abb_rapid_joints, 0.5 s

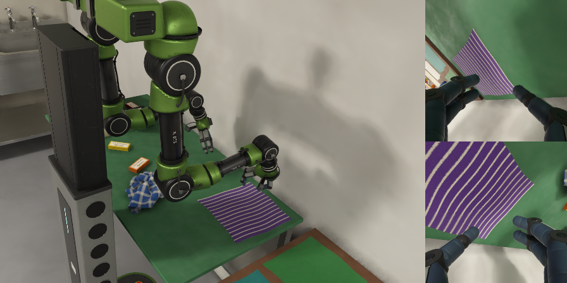R joints 9 -3 107 2 -79 -133, 482 -207 153, -1 51 -86, -66 64 39, 47, tips 0 -33 145, 12 31 146, -12 31 147. L joints -6 -2 104 5 -77 -120, 486 80 154, -5 -63 -78, 69 54 -48, 47, tips 0 32 145, 12 -31 146, -12 -31 146. Torso joints 813. Base. Camera -432 -1029 1071, 55 66 -52, 80 -60 9
T_ROB_R: MoveAbsJ [8.6,-3.0,106.9,2.1,-79.3,-133.1], vmax, fine, tool0;
T_ROB_R: g_MoveTo 47.1;
T_ROB_R: Set_thumb [0.0,-32.8,145.4];
T_ROB_R: Set_index [11.5,31.5,146.3];
T_ROB_R: Set_middle [-11.5,31.4,146.8];
T_ROB_L: MoveAbsJ [-6.0,-1.8,103.7,5.4,-77.1,-120.3], vmax, fine, tool0;
T_ROB_L: g_MoveTo 46.7;
T_ROB_L: Set_thumb [0.0,32.5,145.2];
T_ROB_L: Set_index [11.5,-31.3,146.5];
T_ROB_L: Set_middle [-11.5,-31.4,146.3];
Set_torso [812.6];
Set_base [0.0,0.0,0.0];

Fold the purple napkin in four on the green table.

T_ROB_R: MoveAbsJ [16.3,-2.9,104.9,1.5,-84.9,-117.7], vmax, fine, tool0;
T_ROB_R: g_MoveTo 47.3;
T_ROB_R: Set_thumb [0.0,-32.9,145.4];
T_ROB_R: Set_index [11.5,31.6,146.3];
T_ROB_R: Set_middle [-11.5,31.7,146.7];
T_ROB_L: MoveAbsJ [-3.7,-3.5,102.5,7.6,-81.7,-100.0], vmax, fine, tool0;
T_ROB_L: Set_thumb [0.0,32.5,145.1];
T_ROB_L: Set_index [11.5,-31.1,146.4];
T_ROB_L: Set_middle [-11.5,-31.5,146.2];
Set_base [0.2,0.0,0.0];
